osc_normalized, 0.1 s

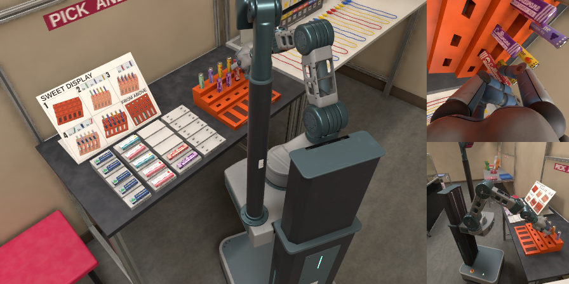R 655 -55 984, 67 25 -70, 68 17 71, 0, tips 0 23 127, 15 0 159, 0 -18 94, -20 0 162. Base. Camera -615 425 1875, 68 -18 -71, -31 -95 -6

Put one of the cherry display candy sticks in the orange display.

[0.006, -0.002, -0.004, 0.000, 0.000, 0.000, 1.00, 0.000, 0.000, 0.000, 0.000, 0.000, 0.000, 0.000, 0.000, 0.000, 0.000, 0.000, 0.000, 0.000, 0.000, 0.000]
